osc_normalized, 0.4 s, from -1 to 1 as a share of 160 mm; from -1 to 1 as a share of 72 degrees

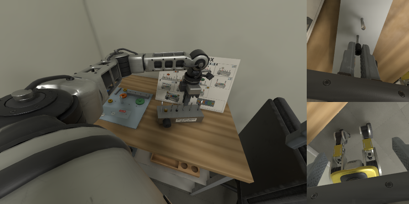R 300 -100 324, 0 0 -100, 0 -100 0, 110. L 477 211 117, 0 0 -100, -67 -74 0, 11. Base. Head 45 43. Camera 99 59 467, 52 52 -68, 71 -71 0

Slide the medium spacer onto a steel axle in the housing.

[0.000, 0.000, 0.000, 0.000, 0.000, 0.000, -1.00, -0.001, 0.001, -0.207, 0.000, 0.000, 0.000, 1.00, 0.000, 0.000, 0.000, 0.000, 0.000]
